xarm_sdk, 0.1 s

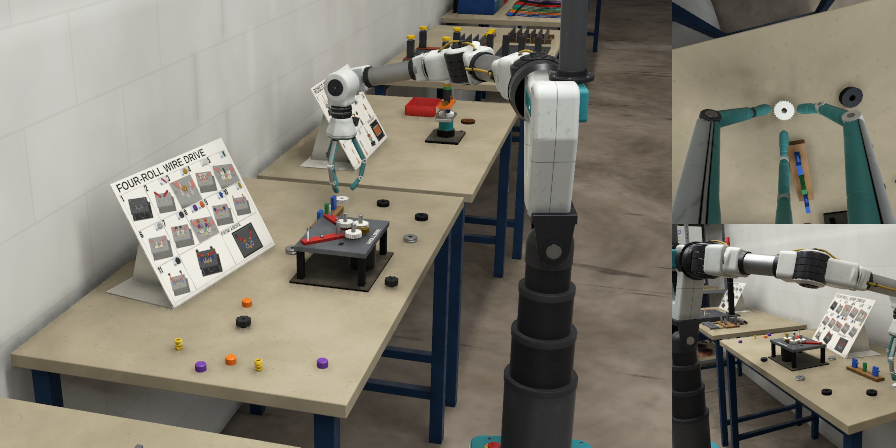R 509 -661 46, 0 0 -100, -60 80 0, 45, tips 0 -29 199, 25 15 200, -25 14 199. Base. Camera 264 1995 927, 9 -93 -35, -100 -10 -1
arm.set_servo_cartesian([509.4, -660.9, 46.2, 179.9, 0.0, -143.0])
arm.set_gripper_position(220)
arm.move_thumb(0.0, -28.9, 198.9)
arm.move_index(25.4, 14.6, 199.6)
arm.move_middle(-25.0, 14.4, 199.3)
base.move(0.0, 0.0, 0.0)

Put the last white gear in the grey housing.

arm.set_servo_cartesian([509.7, -660.7, 31.2, 180.4, 0.0, -143.4])
arm.set_gripper_position(221)
arm.move_index(25.5, 14.7, 199.6)
arm.move_middle(-25.2, 14.3, 199.2)
base.move(0.0, 0.1, 0.0)
